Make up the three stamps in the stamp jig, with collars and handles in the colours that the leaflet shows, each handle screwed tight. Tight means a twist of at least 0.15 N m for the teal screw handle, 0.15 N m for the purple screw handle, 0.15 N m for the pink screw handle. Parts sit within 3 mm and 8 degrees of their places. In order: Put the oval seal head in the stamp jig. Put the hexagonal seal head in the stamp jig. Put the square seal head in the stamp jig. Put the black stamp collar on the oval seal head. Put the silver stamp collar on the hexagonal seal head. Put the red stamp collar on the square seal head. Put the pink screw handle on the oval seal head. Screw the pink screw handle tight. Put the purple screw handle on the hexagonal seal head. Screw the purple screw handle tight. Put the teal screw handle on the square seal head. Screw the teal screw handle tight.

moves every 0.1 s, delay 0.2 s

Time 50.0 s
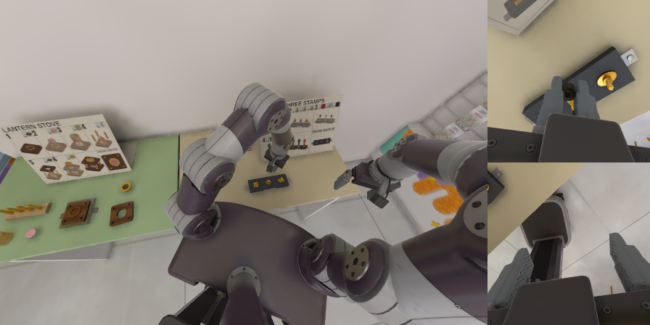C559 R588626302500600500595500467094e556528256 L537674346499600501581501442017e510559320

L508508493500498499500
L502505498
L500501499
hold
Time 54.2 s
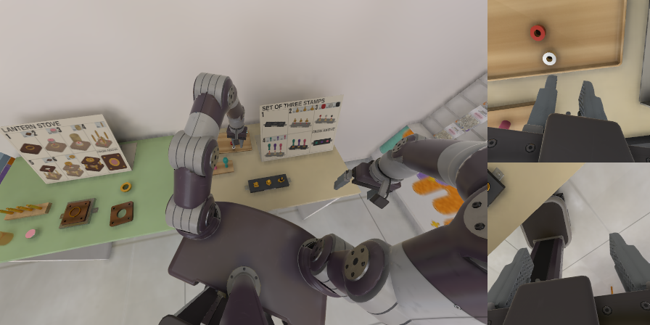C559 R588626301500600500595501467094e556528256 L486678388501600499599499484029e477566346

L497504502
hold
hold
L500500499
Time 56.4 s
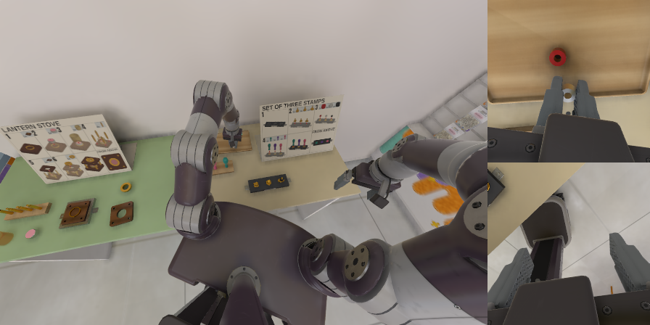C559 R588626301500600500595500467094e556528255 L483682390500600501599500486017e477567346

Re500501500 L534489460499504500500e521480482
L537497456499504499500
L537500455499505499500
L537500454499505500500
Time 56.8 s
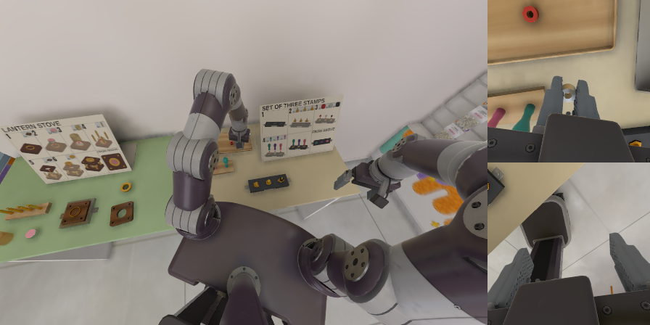C559 R588626301500600500595500467094e556528256 L496674376499600501598501481017e485558338

L538499454499505500500
L538500454499505499500
L536500456499505499500
L533501458499504499500
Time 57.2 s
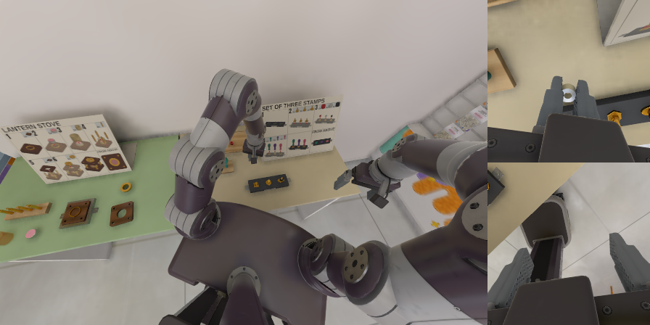C559 R588626301500600500595500467094e556528256 L513674357499600501596501474017e497555327

L528502464499503499500
L522504473499503499500
L513507484
L505509492
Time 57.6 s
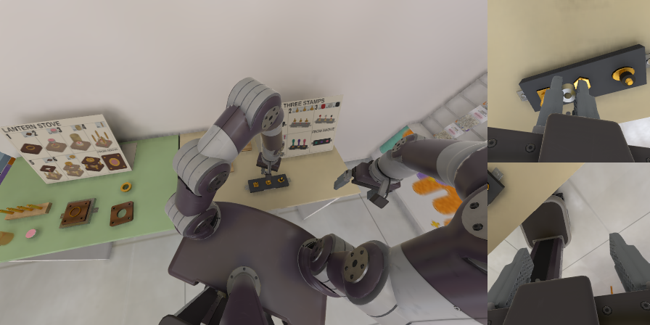C559 R588626302500600500595501467094e556528256 L526675341499600501595501468017e505555319

hold
hold
hold
L499500499
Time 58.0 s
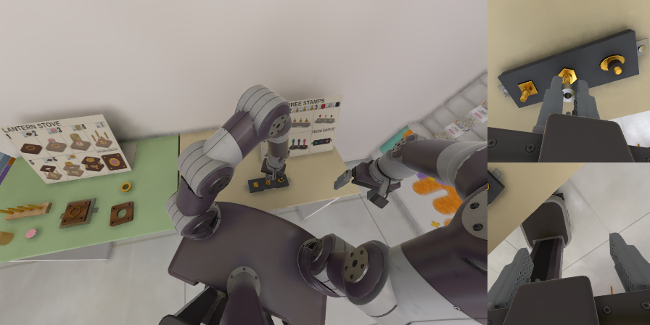C559 R588626301499600500595501467094e556528256 L529678338500600500594500467017e507556319

L499502499
L499504498
L498505498
L498504498
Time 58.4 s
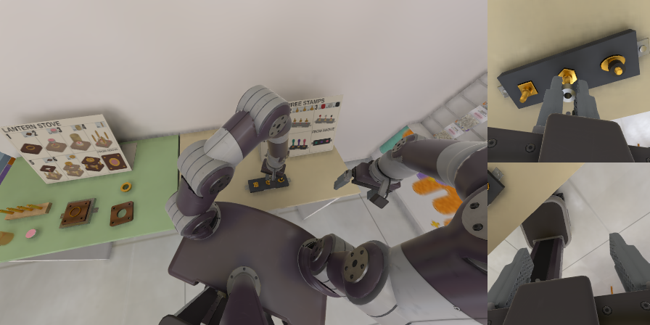C559 R588626302499600500595501467094e556528256 L529679337500600500594500467017e508557319

L499504499
L500504499
L499505499
L499505500
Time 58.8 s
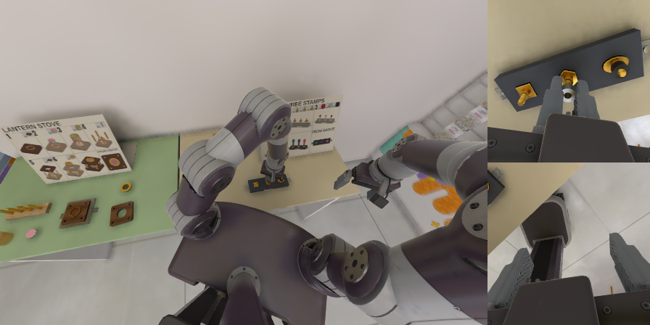C559 R588626302499600500595501467094e556528256 L528681337500600500594500467017e509558320

L499505500
L499505499
L499505499
hold
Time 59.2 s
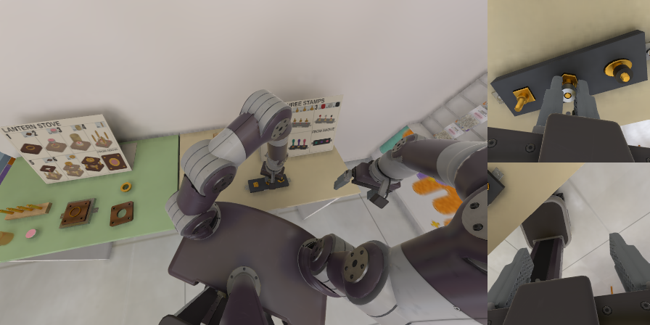C559 R588626302499600500595501467094e556528256 L528684337500600500594500467017e510561321

hold
hold
L499500499500500500515
L499500499500500500512
hold
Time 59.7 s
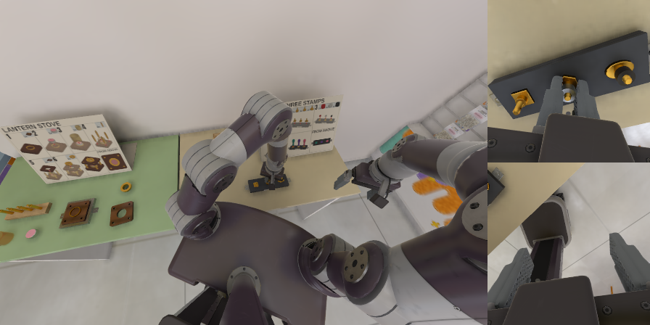C559 R588626302499600500595501467094e556528256 L528684337500600500594500467017e510562321

L499499500
L499497500
L499490500
L497484502
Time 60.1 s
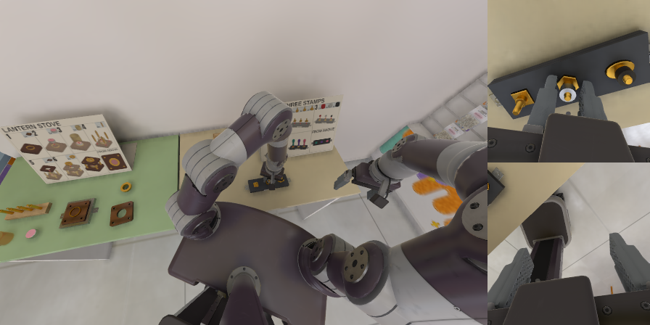C559 R588626302499600500595501467094e556528256 L528684337500600500594500467029e510561321

L489483512
L480486524
L472491536500499500500
L466497543500498500500
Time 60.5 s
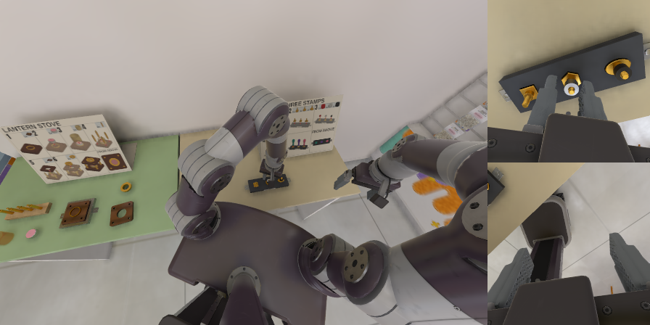C559 R588626302499600500595501467094e556528256 L526679340500600500594500467029e506557321

L463500547
L462499547501498501500
L462499547
L462499547501499501500
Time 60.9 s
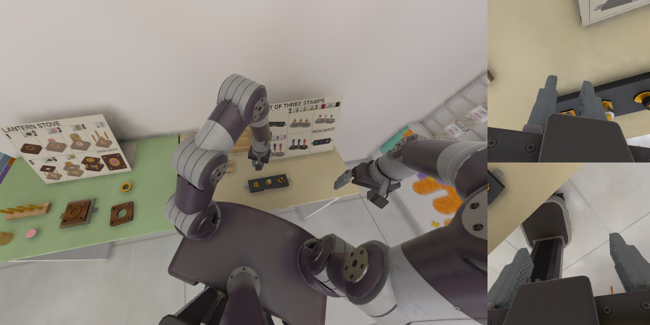C559 R588626301499600500595501467094e556528256 L511677360501600499595499469029e493558333

L462500547501498501500
L463500546
L464499545501499501500
L466500542501499501500
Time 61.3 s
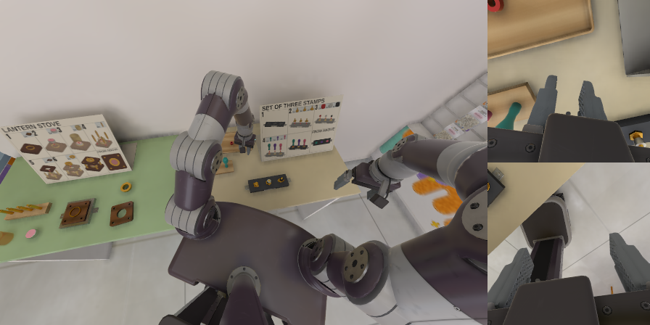C559 R588626301499600500595501467094e556528256 L495677380501600499596499472029e482563343

L472503535
L479505526501499500500
L487507515
L494507507
